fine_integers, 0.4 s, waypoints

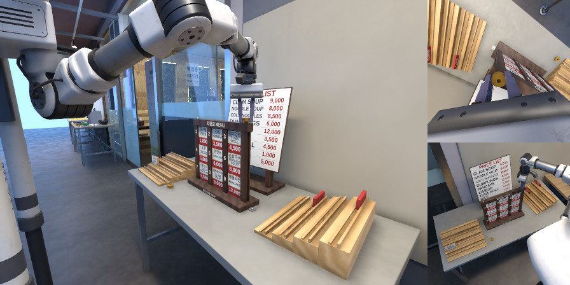R 761 -121 340, 0 0 -100, -70 72 0, 27. Base. Camera 229 -631 391, 59 79 -18, 80 -60 -1
76071,-12070,33977,-11814,29069,-59,2688,0,0,0

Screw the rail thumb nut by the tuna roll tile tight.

76067,-12071,33979,-11822,28986,-65,4090,9,2,0
